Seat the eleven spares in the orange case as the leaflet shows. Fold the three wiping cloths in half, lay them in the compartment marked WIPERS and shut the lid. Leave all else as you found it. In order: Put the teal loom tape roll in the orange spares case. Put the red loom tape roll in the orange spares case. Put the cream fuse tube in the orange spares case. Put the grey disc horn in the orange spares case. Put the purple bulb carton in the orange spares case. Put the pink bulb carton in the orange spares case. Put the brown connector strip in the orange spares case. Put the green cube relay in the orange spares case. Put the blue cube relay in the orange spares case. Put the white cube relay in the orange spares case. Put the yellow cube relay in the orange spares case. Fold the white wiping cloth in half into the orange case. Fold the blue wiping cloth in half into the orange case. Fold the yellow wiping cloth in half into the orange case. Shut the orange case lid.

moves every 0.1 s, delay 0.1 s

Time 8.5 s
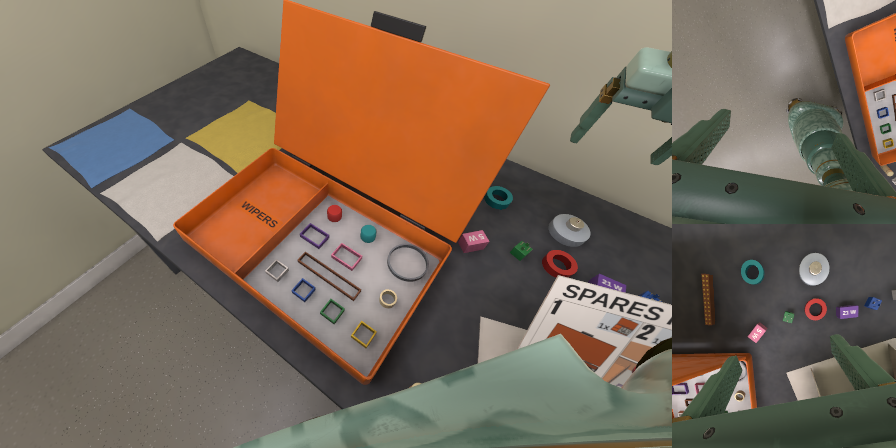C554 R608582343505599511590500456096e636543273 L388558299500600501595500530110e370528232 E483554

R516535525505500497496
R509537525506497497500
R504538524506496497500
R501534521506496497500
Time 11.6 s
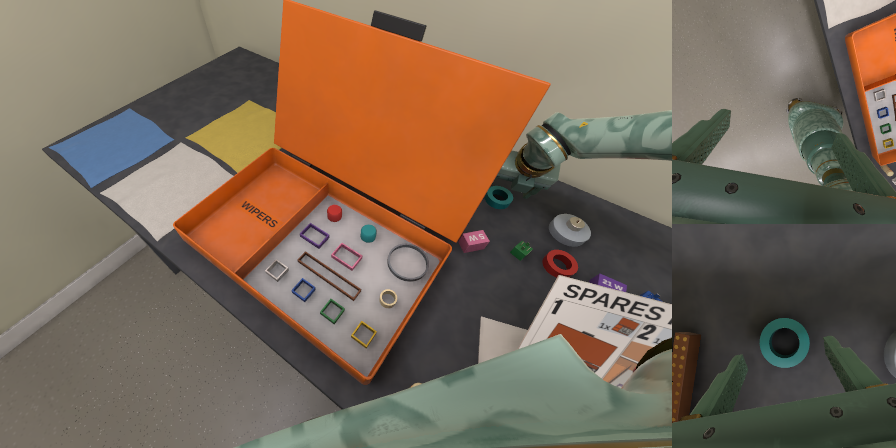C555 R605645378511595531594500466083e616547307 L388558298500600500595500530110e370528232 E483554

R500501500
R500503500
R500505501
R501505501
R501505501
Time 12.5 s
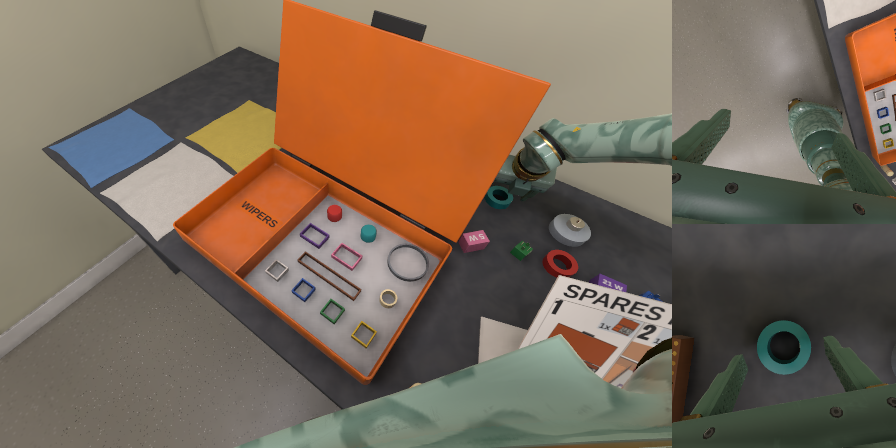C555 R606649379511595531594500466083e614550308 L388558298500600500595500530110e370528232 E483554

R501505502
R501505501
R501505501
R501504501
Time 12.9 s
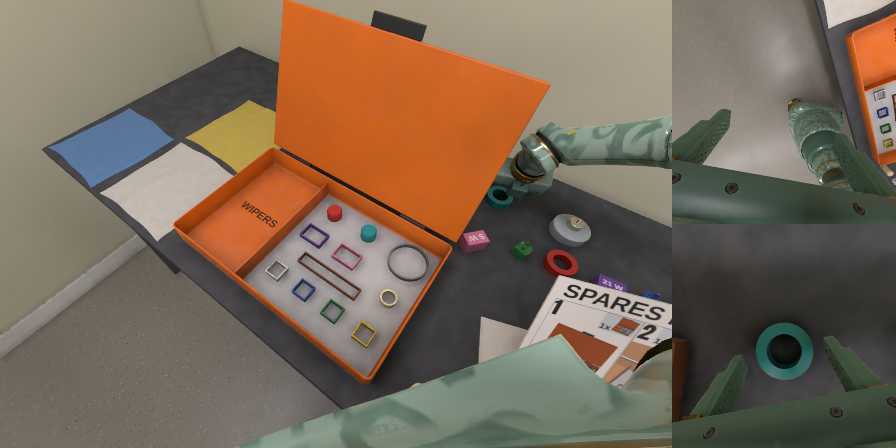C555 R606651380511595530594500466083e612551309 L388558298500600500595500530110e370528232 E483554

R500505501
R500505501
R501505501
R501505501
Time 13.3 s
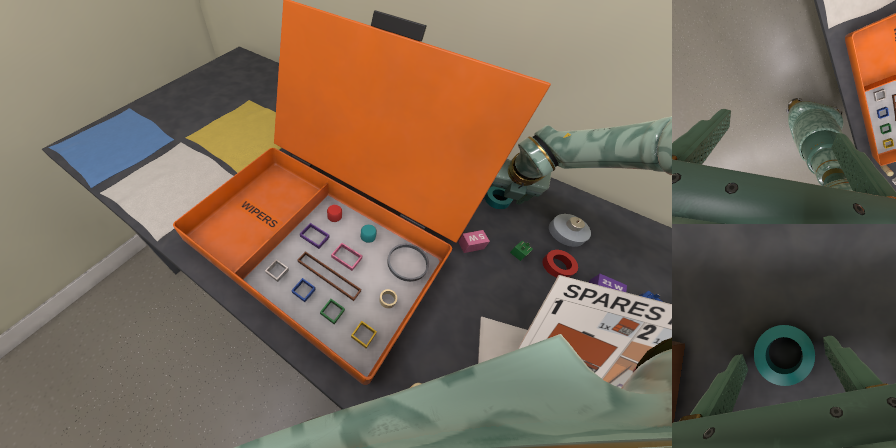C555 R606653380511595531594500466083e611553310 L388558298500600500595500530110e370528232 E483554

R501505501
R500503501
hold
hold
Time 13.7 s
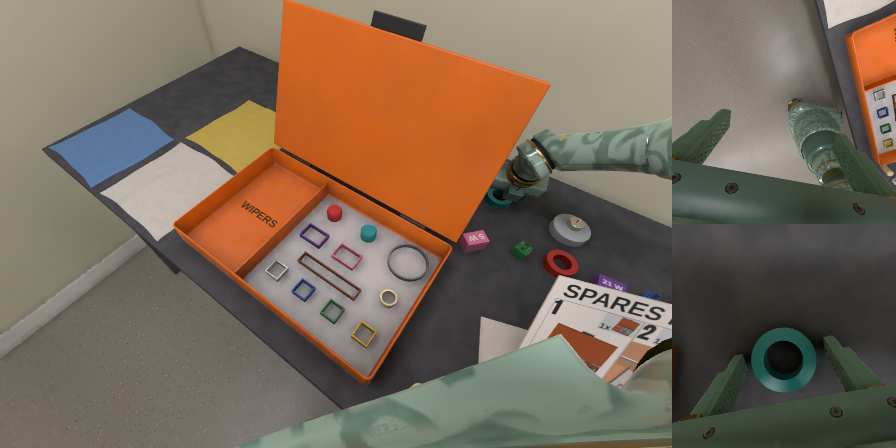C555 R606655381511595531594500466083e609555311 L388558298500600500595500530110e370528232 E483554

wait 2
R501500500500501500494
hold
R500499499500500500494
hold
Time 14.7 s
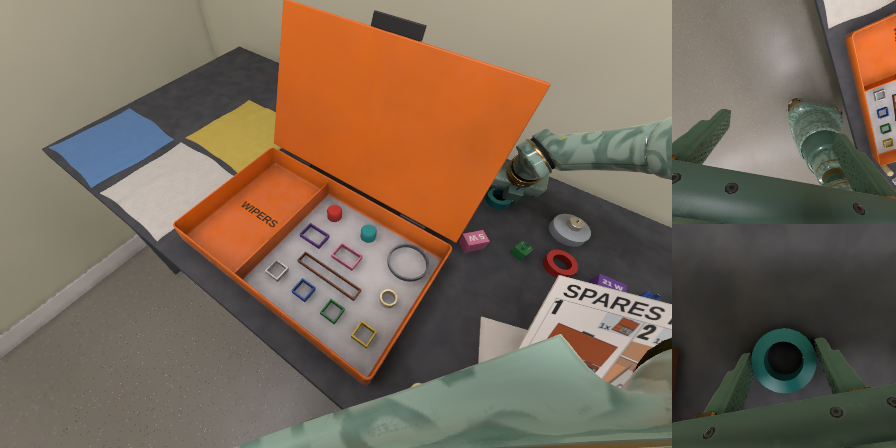C555 R606655381511595530594500466065e609555311 L388558298500600500595500530110e370528232 E483554

R500499500501500500494
hold
R500500499
hold
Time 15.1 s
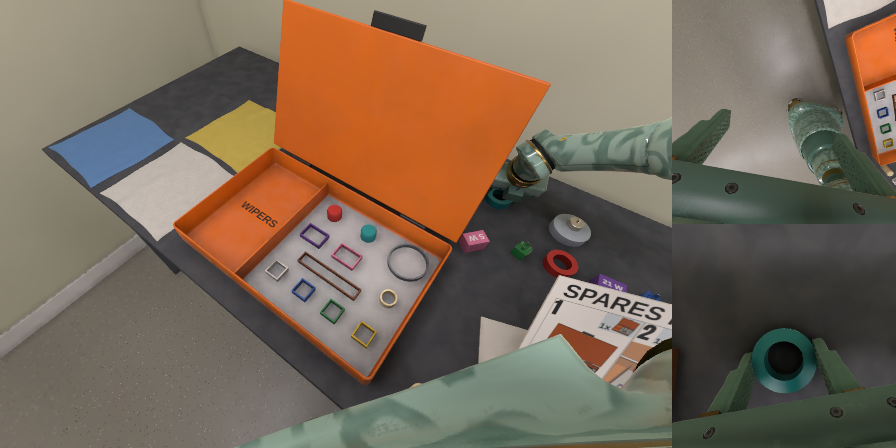C555 R606655381511594531594500466060e609555311 L388558298500600500595500530110e370528232 E483554

hold
R500493498
R501486496
R501478494
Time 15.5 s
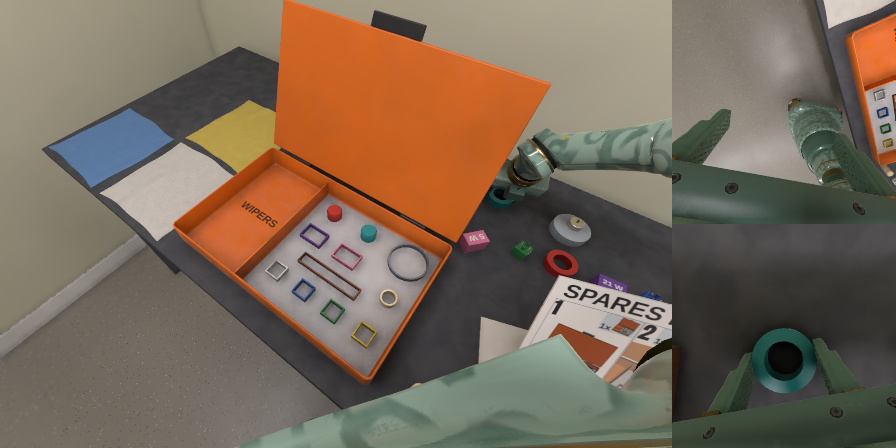C555 R606653380511594531594500466060e610554310 L388558298500600500595500530110e370528232 E483554

R501471491
R503464487
R504459483499500501500
R506459479498501501500
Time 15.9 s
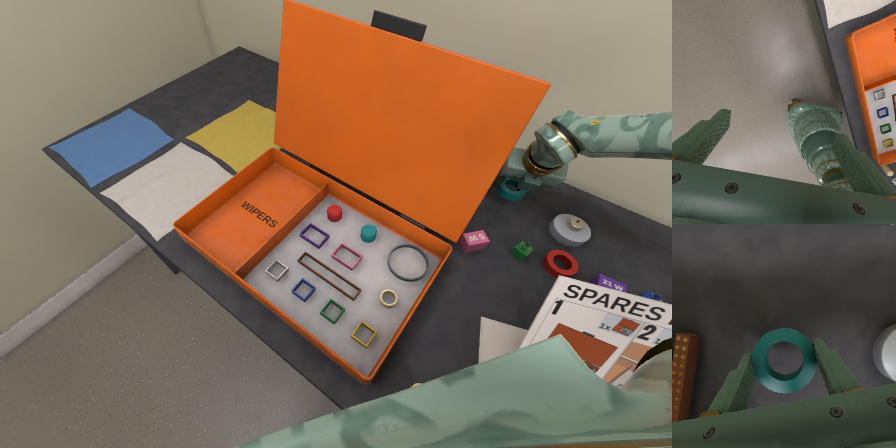C555 R608640376511594531594500466060e618546304 L388558298500600500595500530110e370528232 E483554

R507460476497503501500
R508462474496504501500
R509463472496504501500
R508463471496504502500
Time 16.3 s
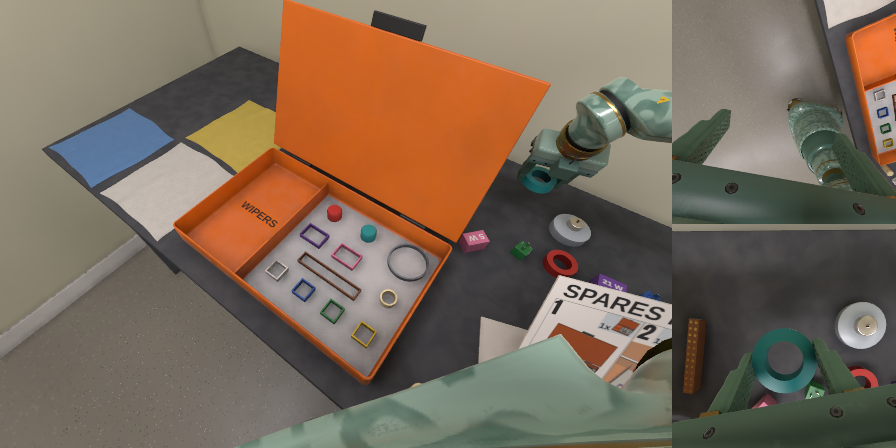C555 R611622365511596527592500462060e629540291 L388558298500600500595500530110e370528232 E483554

R506464469496504502500
R502466468495504502500
R498467467494505502500
R493468465493505503500
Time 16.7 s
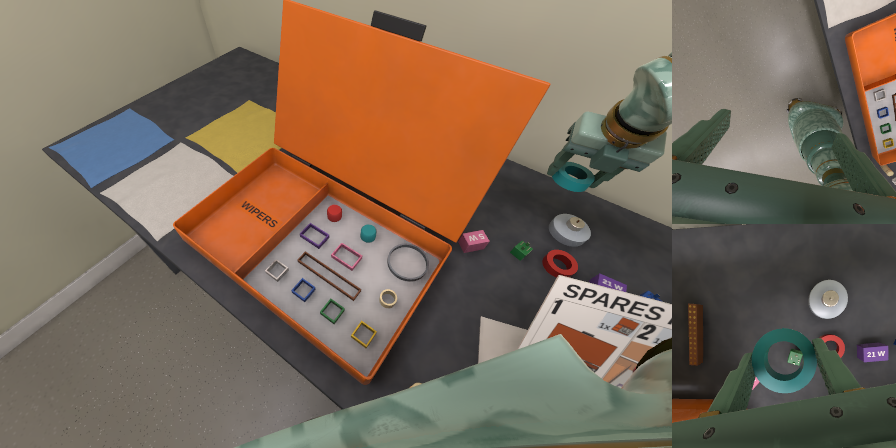C554 R612606352509597521590501456060e635541276 L388558298500600500595500530110e370528232 E483554

R487470464493505504500
R480475465493505503500
R473480468494505503500
R465485472495504503500e499501501
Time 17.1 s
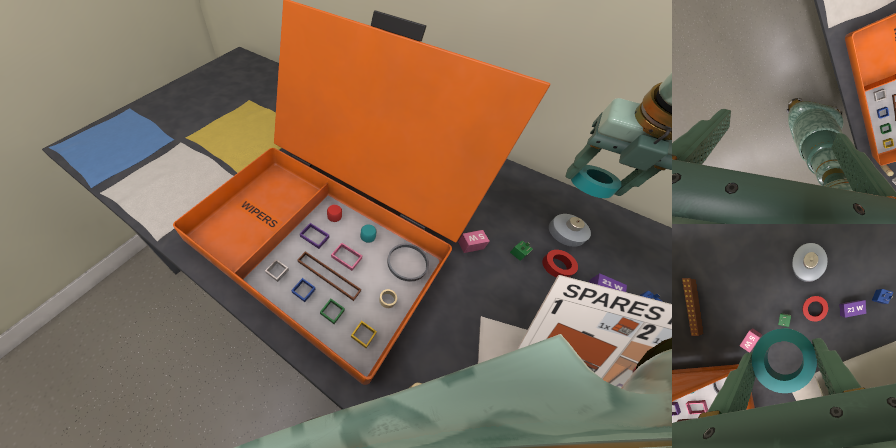C554 R606594337507599512586500449060e638542268 L388558298500600500595500530110e370528232 E483554

R460490475496503502500e498502507
R457495479496502502500
R456499484496502502500
R455504490
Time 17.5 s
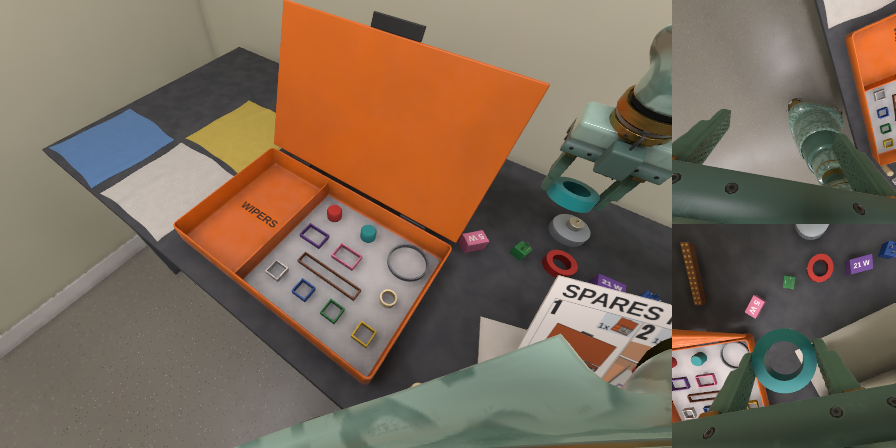C554 R588591326504600506584500445060e637542271 L388558299500600500595500530110e370528232 E483554

R454508496500501501500
R455513502501500500500
R457516507502500499500
R458518511503500499500
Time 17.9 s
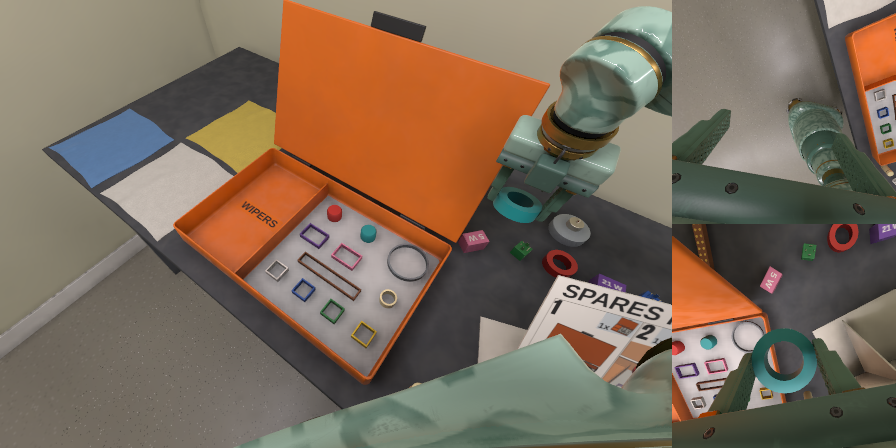C554 R569595326505600507583499444060e631537286 L388558299500600500595500530110e370528232 E483554

R458520513503500499500e468492545
R459521514503500499500
R459520514504500499500
R459521514503499499500
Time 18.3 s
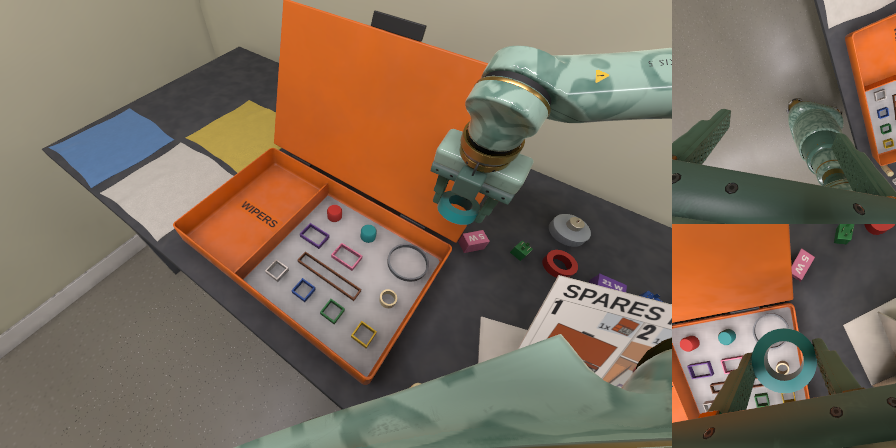C555 R551604331508599511583499444060e617533306 L388558298500600500595500530110e371528232 E483554

R460522515503499498500
R463524516504500498500
R466526518505500498500
R470529521505500498500
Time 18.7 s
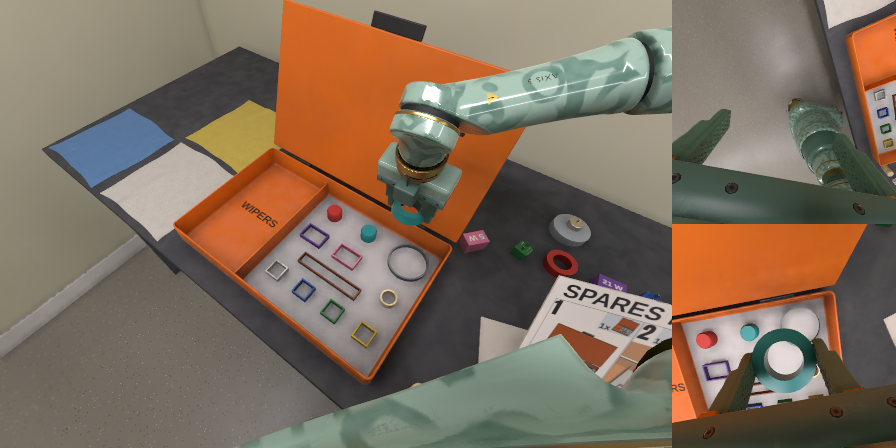C555 R535614338512598516583499444060e599536320 L388558298500600500595500530110e371528232 E483554

R473532522506500497500
R478536522506499496500
R483537520506499497500
R488535515
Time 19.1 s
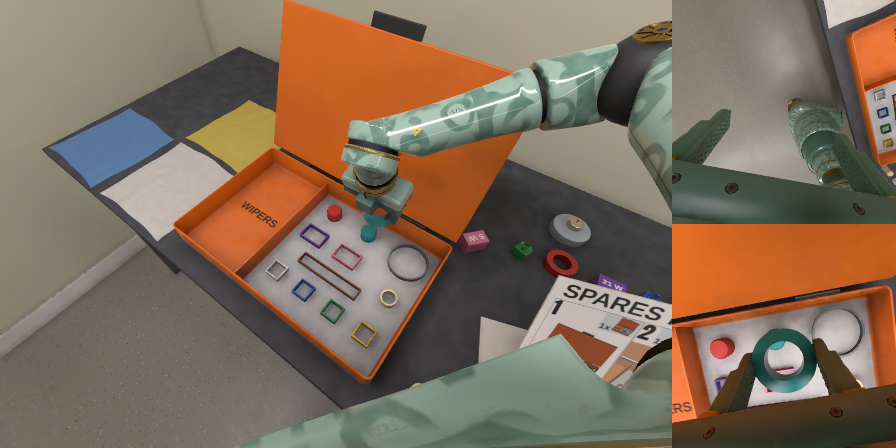C555 R524628348517595524583499444060e582544326 L388558298500600500595500530110e371528232 E483554

R494531510
R498525505501500500500
R500518502
R500509501
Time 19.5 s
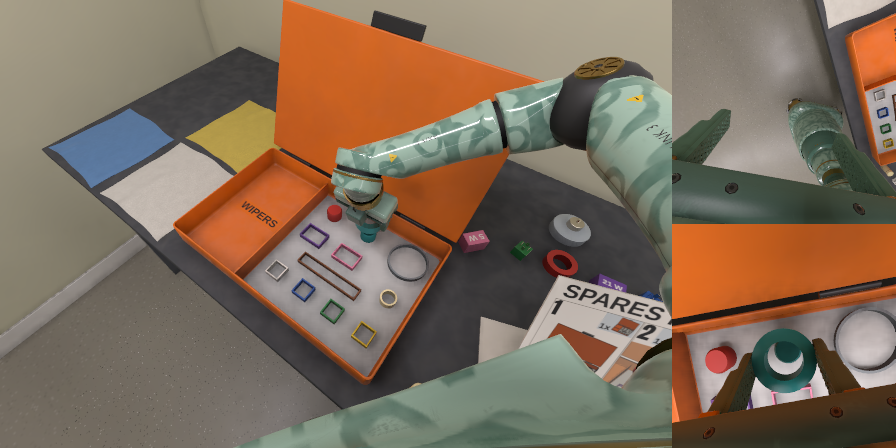C555 R522641351518595527583500444060e575552327 L388558298500600500595500530110e370528232 E483554

hold
hold
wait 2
R501501500
R501503500
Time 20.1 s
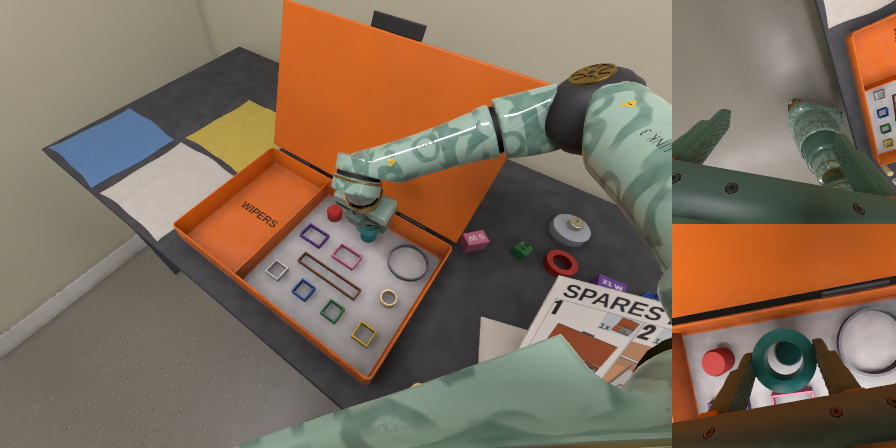C555 R522642352518595527583500444060e574554327 L388558298500600500595500530110e370528232 E483554

R501504499
R501505499
R501505499
R501505499
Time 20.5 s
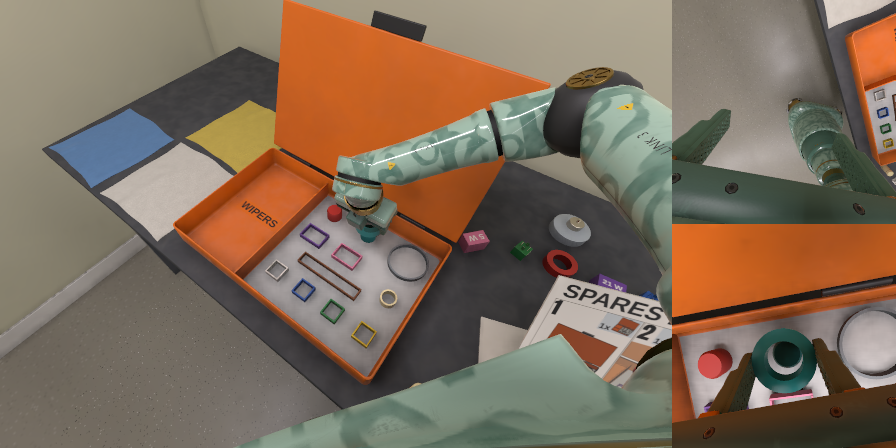C555 R522644352518595527583500444060e574555326 L388558298500600500595500530110e370528232 E483554

R501505499
R501505500
R500505500
R500505500
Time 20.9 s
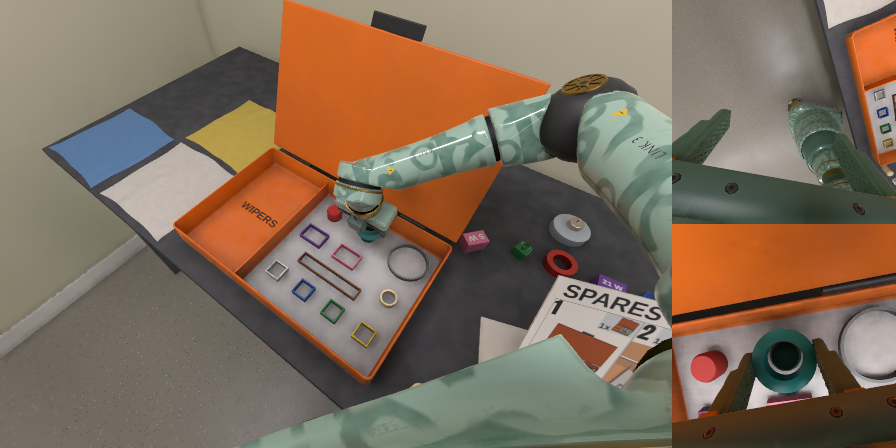C555 R523647352518595527583500444060e574557326 L388558298500600500595500530110e370528232 E483554

R500505499
R500505499
R500505500
R500505500
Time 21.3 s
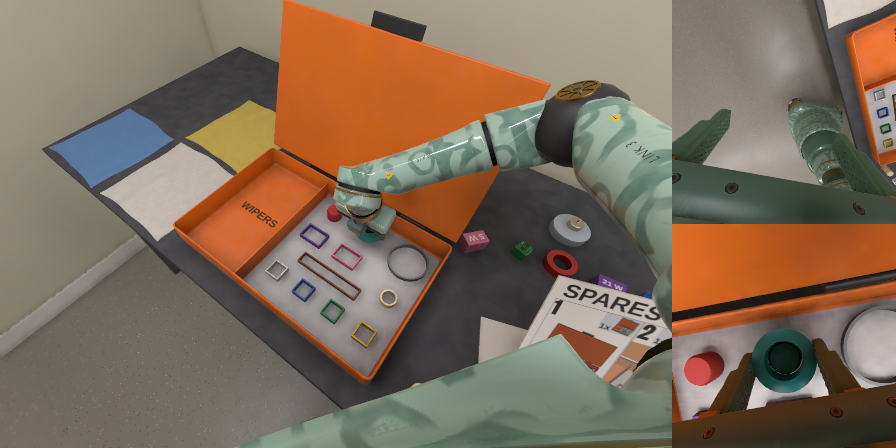C555 R523649352518595527583500444060e573558326 L388558298500600500595500530110e370528232 E483554

R500505500
R500505500
R500505499
R500505499
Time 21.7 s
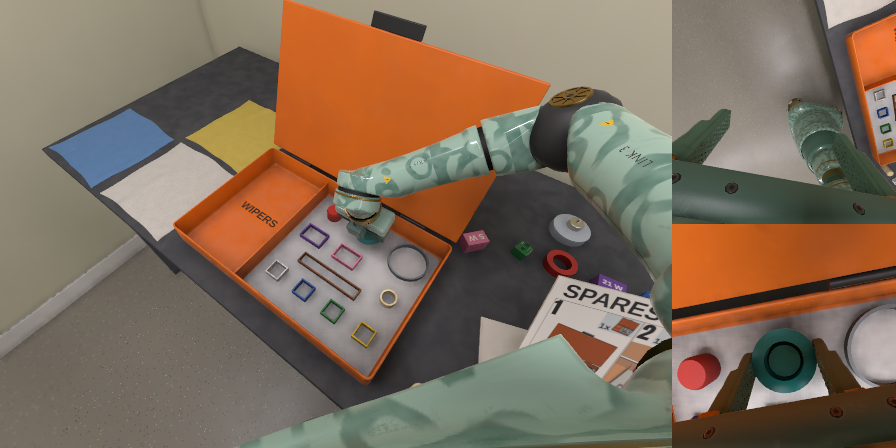C555 R522652352518595527583500444060e572560325 L388558298500600500595500530110e370528232 E483554

R501505500
R501504500
R500503500
hold
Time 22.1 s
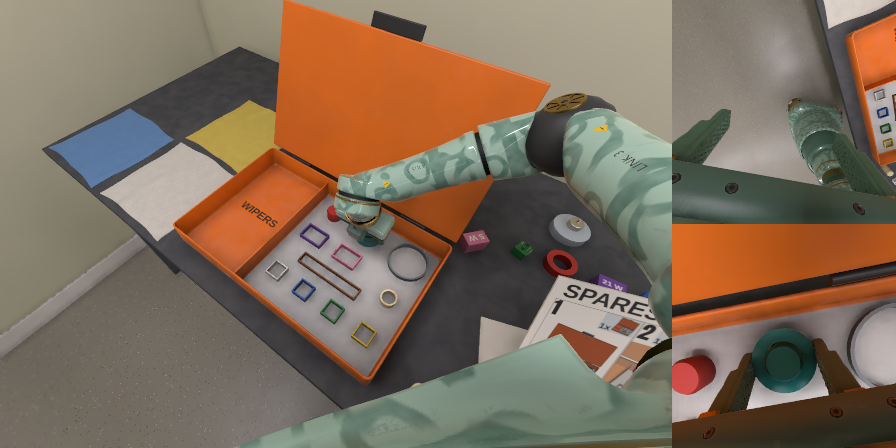C555 R523654352518595527583500444060e572561325 L388558298500600500595500530110e371528232 E483554

hold
hold
R500500500500500500500
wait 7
R500500500500500500514
hold
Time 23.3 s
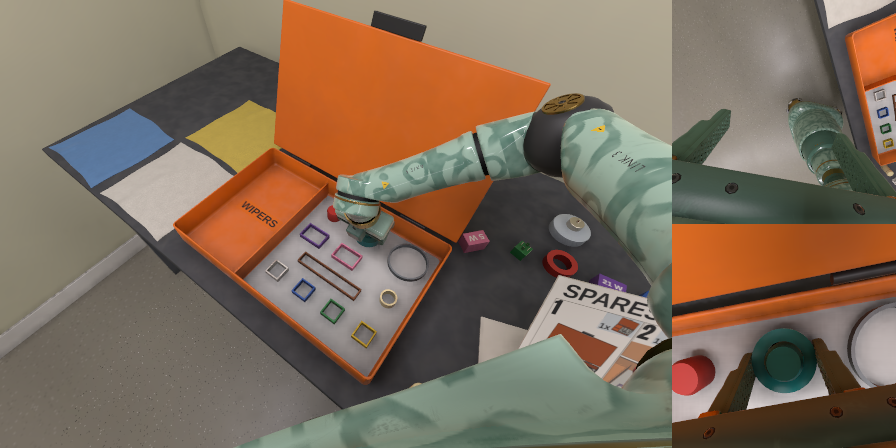C554 R523654352518595527583500444060e571562325 L388558298500600500595500530110e370528232 E483554

hold
hold
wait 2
R500493498
R499487497500500501500
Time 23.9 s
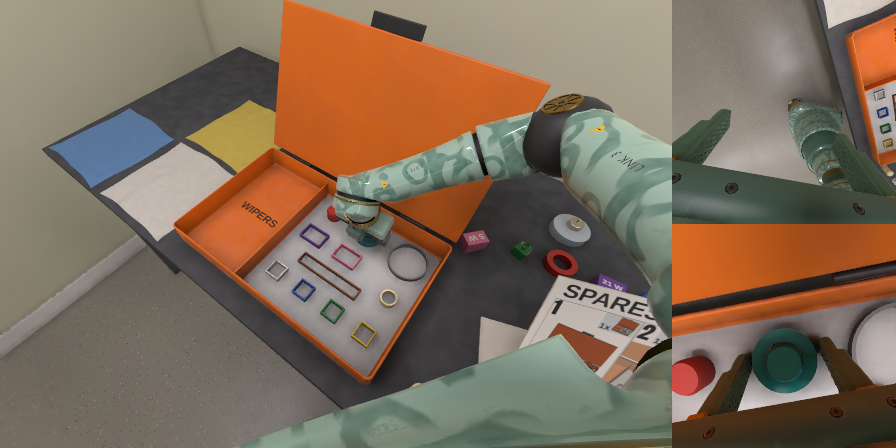C555 R523655352518595527583500444074e571562325 L388558298500600500595500530110e370528232 E483554

R499479497
R499472496
R502465493499500500500
R506460489497500501500
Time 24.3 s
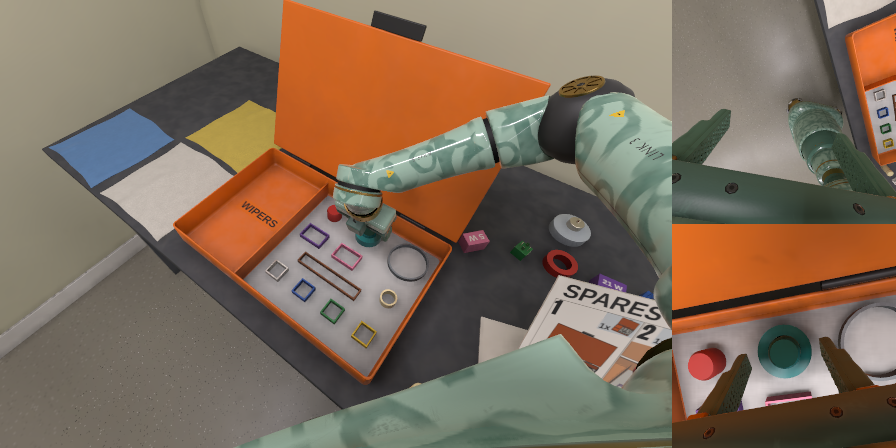C555 R522646351517595527583501444074e574556326 L388558298500600500595500530110e370528232 E483554

R511460485496500502500
R515462482496500503500
R518463481495500503500
R521464481495500503500
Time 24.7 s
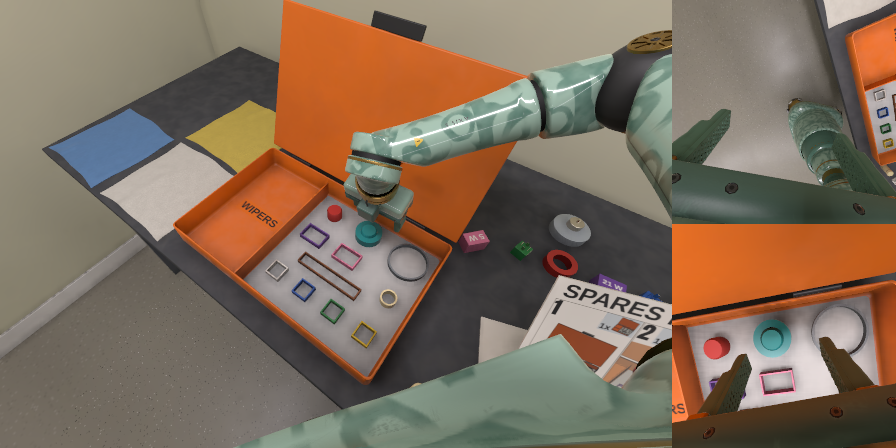C555 R526628345514596523583501444074e584545326 L388558298500600500595500530110e371528232 E483554

R524467482495500503500
R528470482495501502500
R532473483496501502500
R535476485496501502500
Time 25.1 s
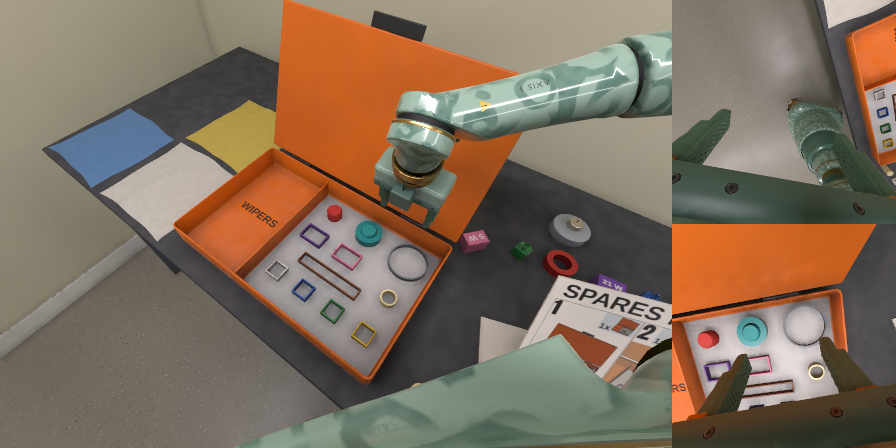C555 R537613337510598516583501444074e600536319 L388558298500600500595500530110e370528232 E483554

R537478486496502502500
R538480486496502501503
R539481486497501501500
R539481486497501502500
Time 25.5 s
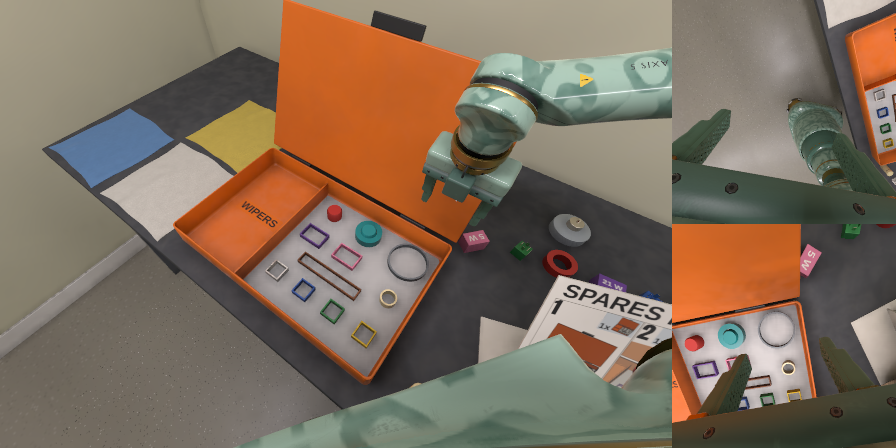C555 R553603331507599511582501443077e617533306 L388558298500600500595500530110e370528232 E483554

R540482487496502502500
R541483488496502501500
R542486490497501501500
R543490493498501501500
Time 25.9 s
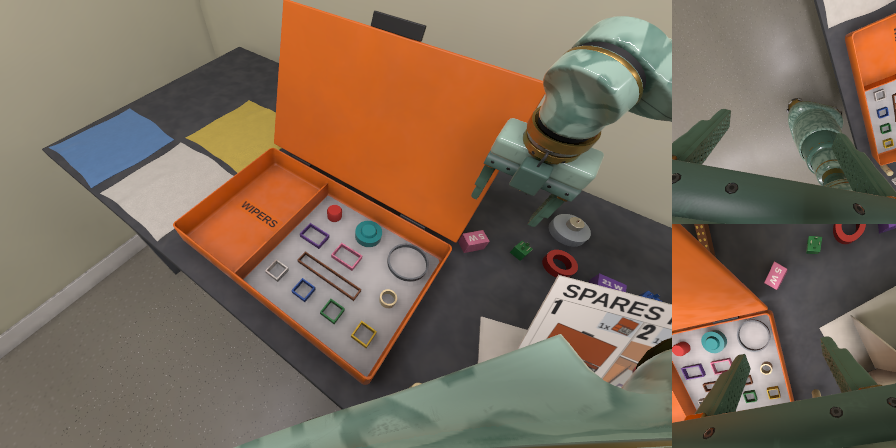C554 R570595325504600506581501441077e631537287 L388558298500600500595500530110e370528232 E483554

R545496498
R546501503500501499500
R546506506501500498500
R545509508501500498500e504508476
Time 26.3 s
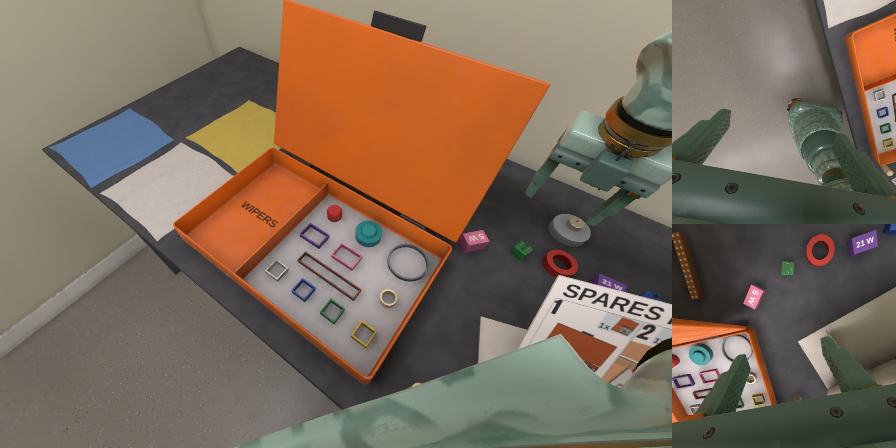C554 R589593324502600505580501440077e637543269 L388558298500600500595500530110e370528232 E483554

R545512509501501498500e502507482
R543516508501500498500e501507485
R540523507502500498500
R535529506502500498500
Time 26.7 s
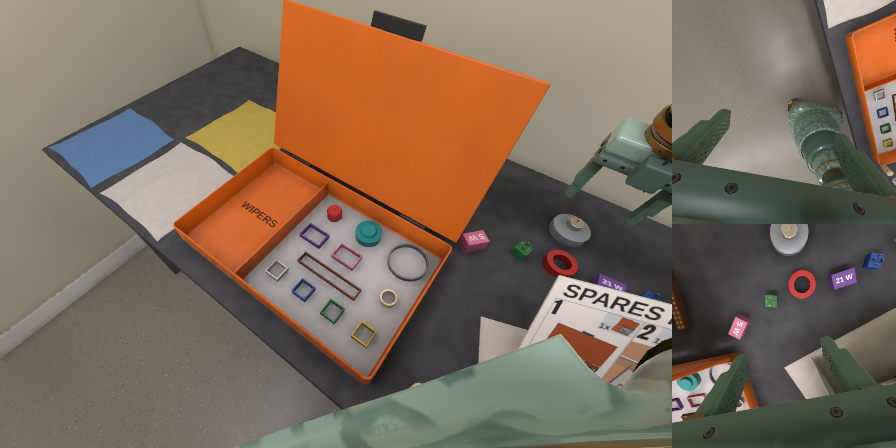C554 R608598328504600506580501440077e639546260 L388558298500600501595500530110e370528232 E483554

R528535503502500497500
R521539501503501497500
R515536500
R511531499502500499500
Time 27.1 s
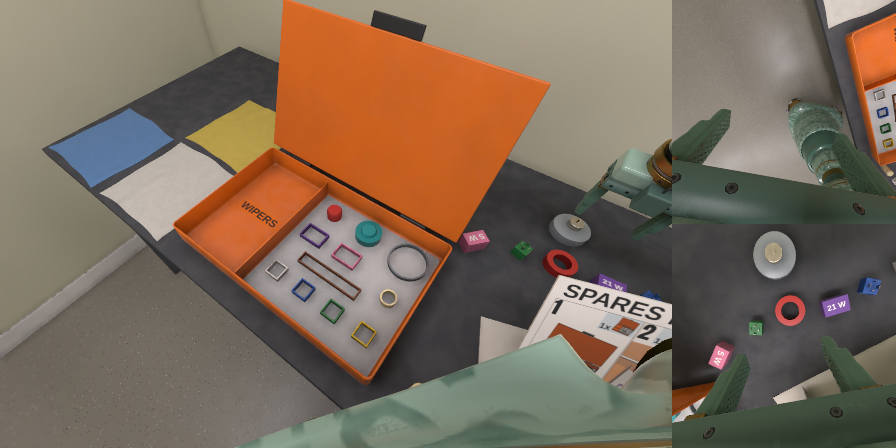C554 R620613330507599510580500440077e639547257 L388558298500600501595500530110e370528232 E483554

R507523499e500497503
R504516499501500499500e500495505
R503508499e500496503
R501502500
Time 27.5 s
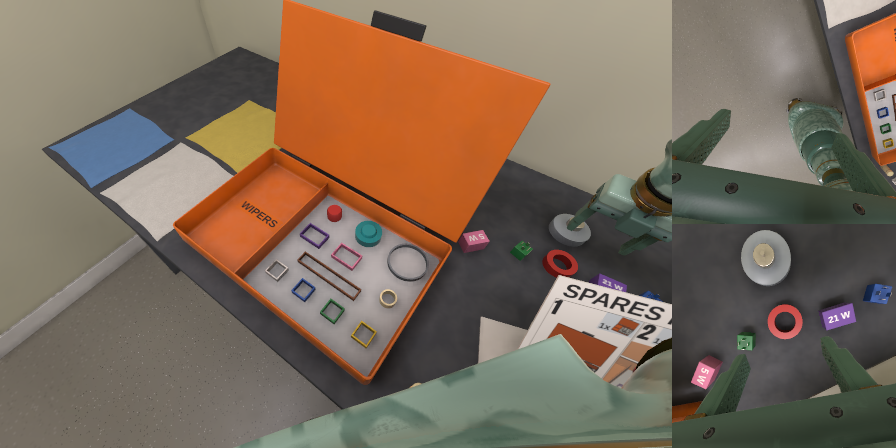C554 R623624330508599511580500440077e639546258 L388558298500600501595500530110e370528232 E483554

hold
hold
R501504500
R501509501
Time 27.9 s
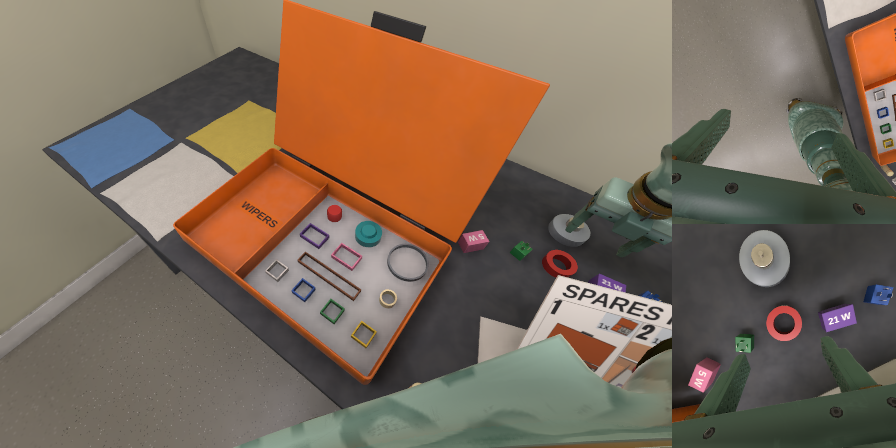C554 R623625330508599512580500440077e639546258 L388558299500600500595500530110e370528232 E483554

R501514502e500494510
R502519502e499492514
R502524502500500499500e498493518
R503528503e497493522
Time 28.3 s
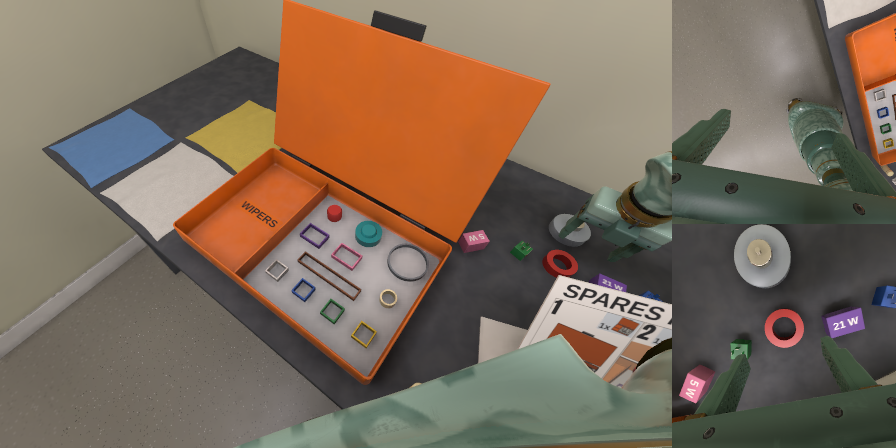C555 R624632331508599511580500440077e639544262 L388558298500600500595500530110e370528232 E483554

R503530503e496495525
R502530503501500500500e494499524
R502526503e495502521
R502520502
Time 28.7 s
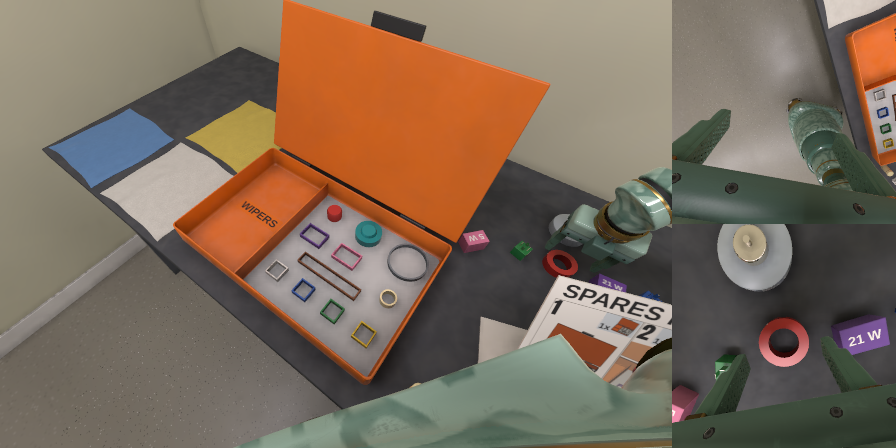C555 R625646332509599512580500440077e636543273 L388558298500600500595500530110e370528232 E483554

R501515502
R501510501
R501505500
hold
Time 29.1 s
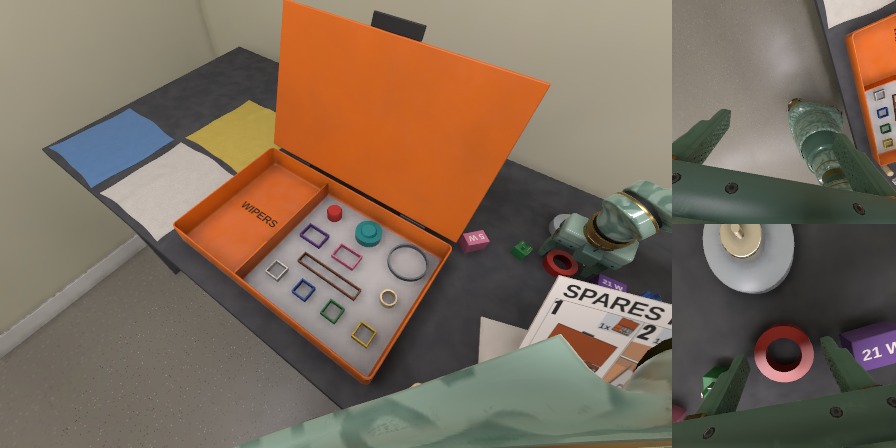C555 R626652333509599512580500440077e634544279 L388558298500600500595500530110e370528232 E483554

hold
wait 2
R500501500
R500503500
R500504499
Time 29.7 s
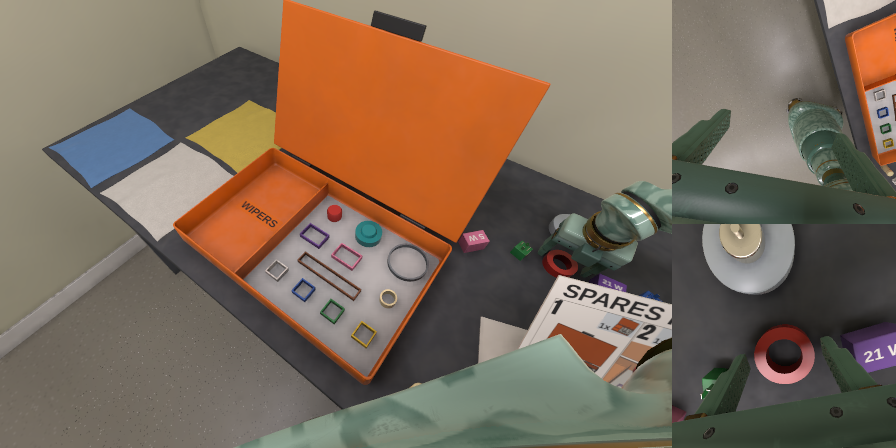C554 R626652333509599512580500440077e634544280 L388558298500600500595500530110e370528232 E483554

R500504500
R501505500
R501505500
R500504500
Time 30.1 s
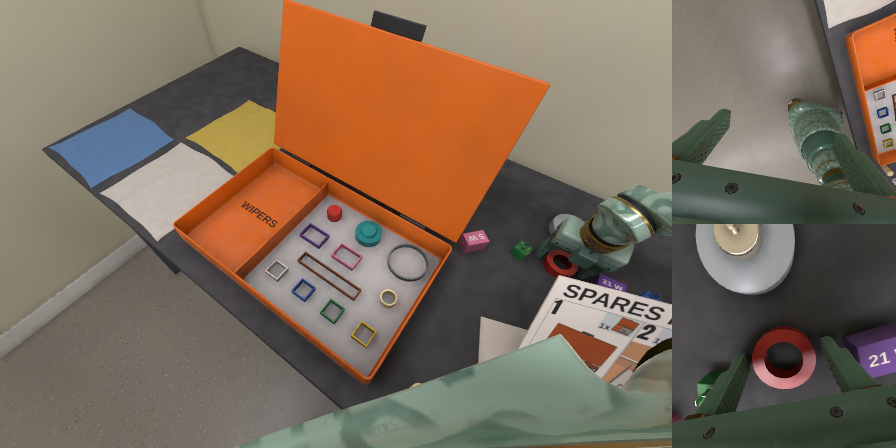C554 R626655333509599512580500440077e633544281 L388558298500600500595500530110e370528232 E483554

R500502500
hold
R500500499
hold
R500500500500500500494
hold
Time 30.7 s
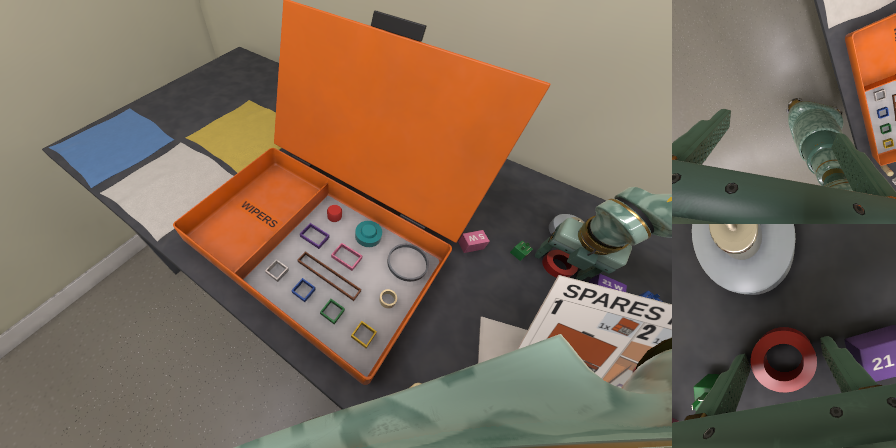C554 R626656333509599512580500440077e633545282 L388558298500600500595500530110e370528232 E483554

R500500500500500500494
hold
R500500499500500500494
hold
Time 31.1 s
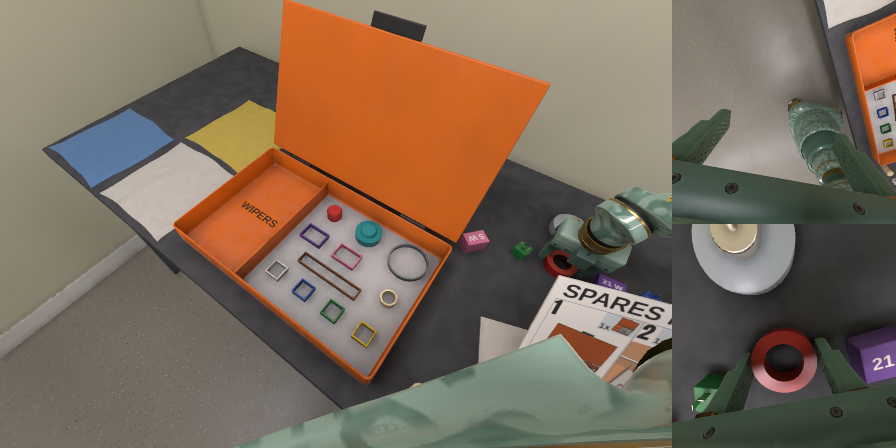C554 R626656333509599512580500440065e633545282 L388558298500600500595500530110e370528232 E483554

R500500499500500500494
hold
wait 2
R500493499
R500486499
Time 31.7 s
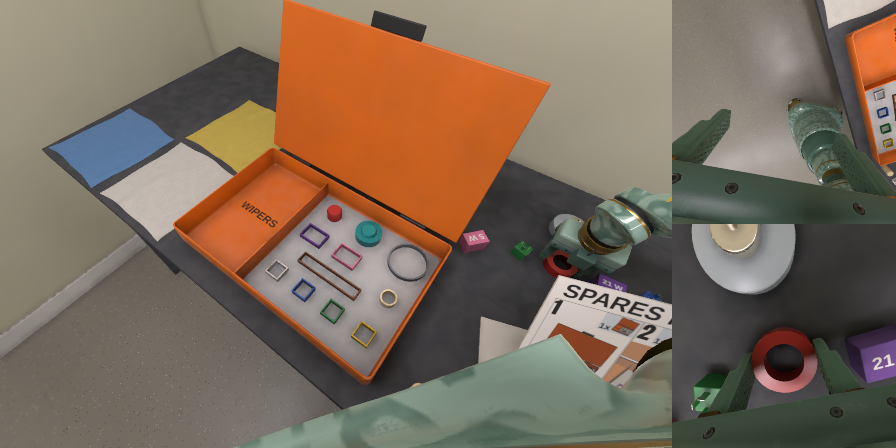C555 R626655333509599512580500440061e633545282 L388558298500600500595500530110e370528232 E483554

R499478499
R498471498
R497464497
R496458497
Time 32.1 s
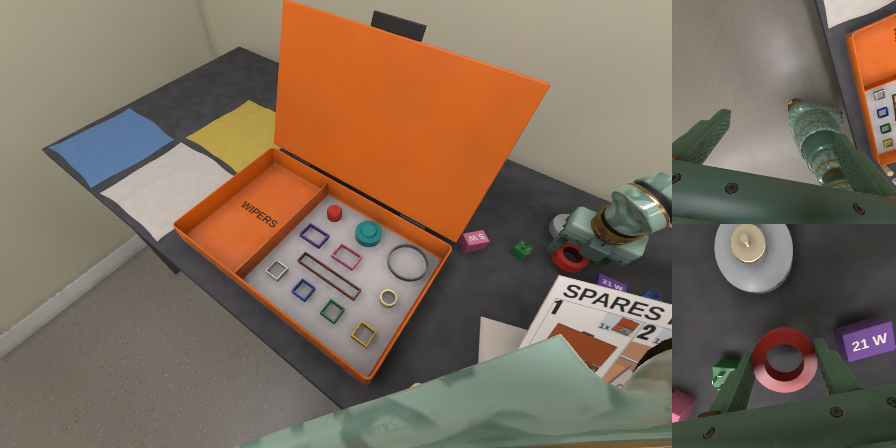C555 R625644332509599512580500440061e636542275 L388558298500600500595500530110e370528232 E483554

R494456497499500501500
R493456497
R491456498498501501500
R489456498
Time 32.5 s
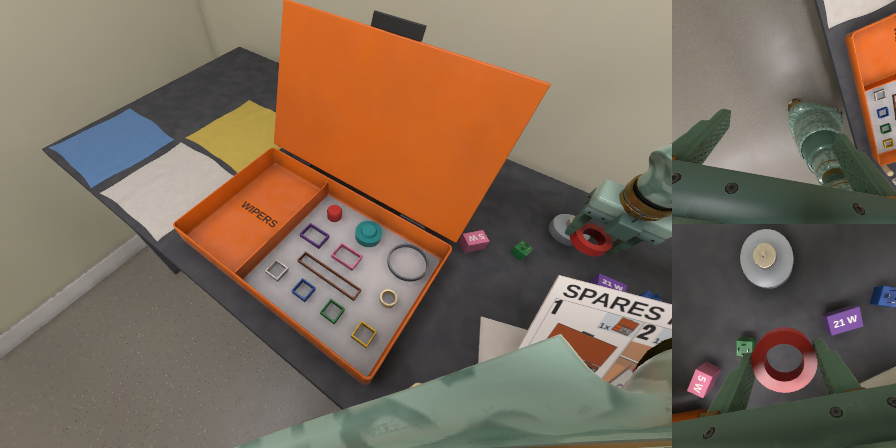C554 R623625331508599511580500440061e639539264 L388558298500600500595500530110e370528232 E483554

R487457497498500501500
R483459496498500502500
R476463495498500502500
R470468494498500502500
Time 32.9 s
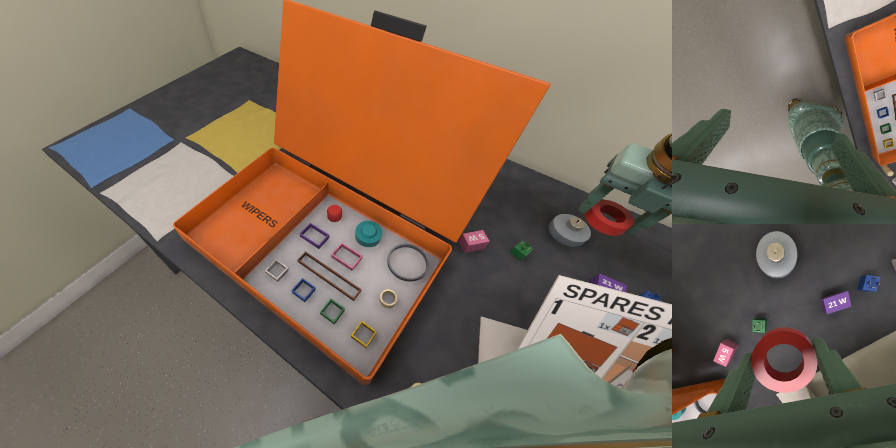C554 R616606330507599509579500439061e639537259 L388558298500600500595500530110e370528232 E483554

R465475493498500502500
R460480492498500501500
R457484492498500501500
R457487492498500502500
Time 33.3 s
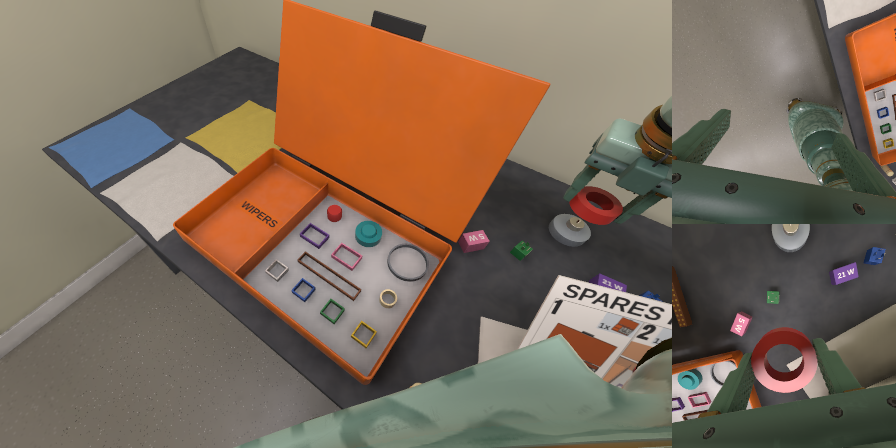C554 R600596326505600507579500439061e639536262 L388558298500600500595500530110e370528232 E483554

R456491494
R456494496499499501500
R456499501499499501500
R456504505
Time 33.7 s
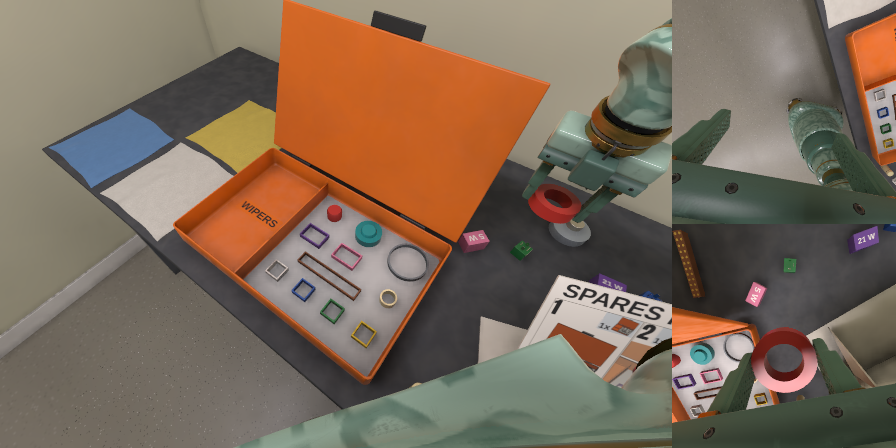C554 R581592324504600505580500440061e636537274 L388558298500600500595500530110e370528232 E483554

R457509510501499500500
R459513513e476506543
R461515514501499500500
R462515516502499500500
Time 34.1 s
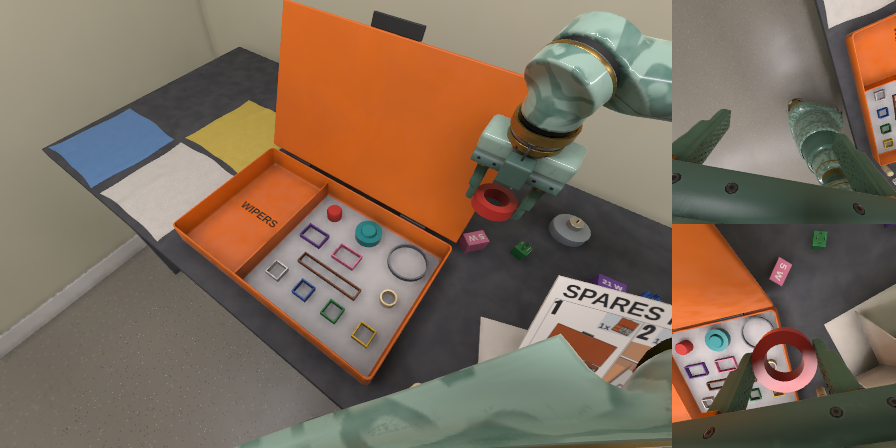C555 R562597328504600505580500440061e627541294 L388558298500600500595500530110e370528232 E483554

R462517516502499499500
R462517515502499499500
R462516515502498500500
R462516516
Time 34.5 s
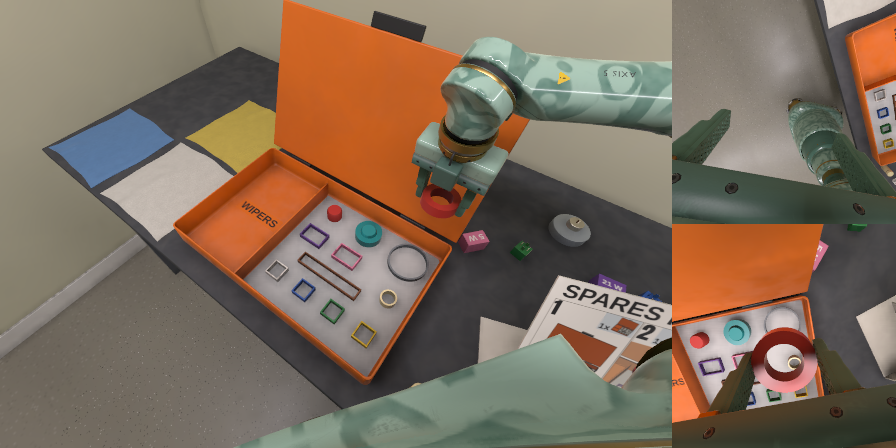C555 R545605335506600507581500442061e613545310 L388558298500600500595500530110e370528232 E483554

R463517517501499500500
R463517518502499499500
R465518520
R467520522502499500500
